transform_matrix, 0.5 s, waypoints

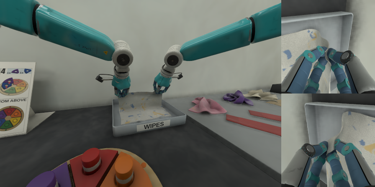R 677 -137 113, 59 12 -80, -70 57 -43, 0, tips 0 -6 124, 9 0 125, 0 6 128, -7 0 126. L 635 61 111, 56 12 -82, 42 81 41, 0, tips 0 5 124, 8 0 125, 0 -7 125, -8 0 126. Base. Camera 171 -6 242, 96 -6 -27, -7 -100 0
right matrix: -0.403 -0.701 0.588 0.677 -0.813 0.570 0.123 -0.137 -0.421 -0.428 -0.799 0.113; gripper: 0.000; thumb: 0.000 -0.006 0.124; index: 0.009 0.000 0.125; middle: 0.000 0.006 0.128; ring: -0.007 0.000 0.126
left matrix: -0.713 0.418 0.564 0.635 0.572 0.811 0.123 0.061 -0.406 0.410 -0.817 0.111; gripper: 0.000; thumb: 0.000 0.005 0.124; index: 0.008 0.000 0.125; middle: 0.000 -0.007 0.125; ring: -0.008 0.000 0.126
base: 0.000 0.000 0.000

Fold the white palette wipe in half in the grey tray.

right matrix: -0.410 -0.709 0.574 0.639 -0.812 0.570 0.125 -0.146 -0.415 -0.415 -0.810 0.085; thumb: 0.000 0.013 0.112; index: -0.018 0.000 0.105; middle: 0.000 -0.029 0.104; ring: 0.023 0.000 0.104
left matrix: -0.714 0.419 0.561 0.597 0.573 0.810 0.124 0.054 -0.403 0.410 -0.818 0.082; thumb: 0.000 -0.015 0.111; index: -0.019 0.000 0.105; middle: 0.000 0.023 0.104; ring: 0.022 0.000 0.103
